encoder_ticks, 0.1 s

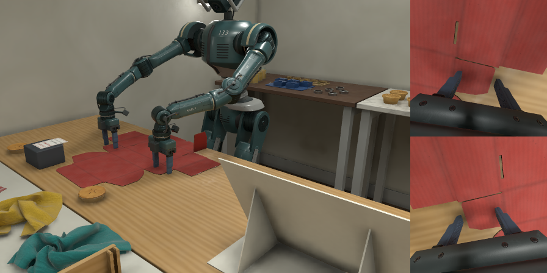R joints 66 15 -82 38 77 -71 22, 599 -178 15, 1 6 -100, -1 100 6, 70. L joints 57 13 -54 39 52 -81 19, 593 193 14, -1 -4 -100, -1 100 -4, 70. Torso joints 463. Base. Camera 1384 1257 586, -65 -68 -32, -72 69 -1
2796,2215,1120,2480,2922,1241,2302,70,2696,2197,1439,2495,2639,1132,2265,70,463,0,0,2048

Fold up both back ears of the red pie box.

2792,2214,1119,2495,2918,1241,2319,69,2696,2190,1439,2494,2638,1132,2269,70,463,0,0,2048
